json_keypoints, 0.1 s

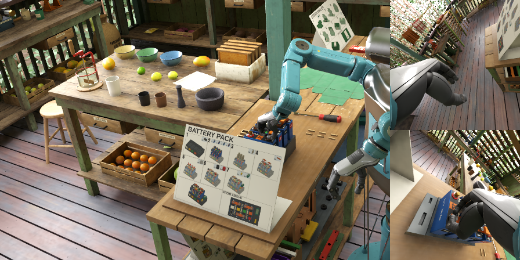R 527 -147 1030, 0 0 -100, 53 -85 0, 0, tips 20 36 107, 19 56 108, 6 45 65. L 450 432 1195, 0 0 -100, -100 -1 0, 43, tips 15 -18 125, 21 -76 126, 5 -76 126. Base. Camera 882 1382 2036, -4 -86 -51, -98 12 -12
{"right": {"points": [526.5, -147.3, 1149.6, 521.7, -138.9, 1029.6, 532.2, -155.9, 1029.6], "thumb": [20.1, 35.9, 106.6], "index": [18.9, 56.2, 107.8], "middle": [6.4, 44.7, 64.5]}, "left": {"points": [449.8, 431.4, 1314.8, 418.7, 431.5, 1194.7, 481.6, 431.9, 1194.9], "thumb": [15.4, -17.7, 124.7], "index": [21.1, -75.5, 125.7], "middle": [4.8, -75.6, 125.9]}, "base": [0.0, 0.0, 0.000]}

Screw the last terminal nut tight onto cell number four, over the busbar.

{"right": {"points": [523.6, -147.3, 1149.6, 518.5, -139.0, 1029.6, 529.1, -156.0, 1029.6], "thumb": [20.2, 35.4, 106.1], "index": [18.4, 56.7, 107.3], "middle": [6.4, 44.1, 65.6]}, "left": {"points": [448.6, 431.0, 1315.3, 417.7, 431.1, 1195.2, 480.5, 431.5, 1195.4], "thumb": [15.3, -17.9, 124.8], "index": [21.0, -75.6, 125.6]}}
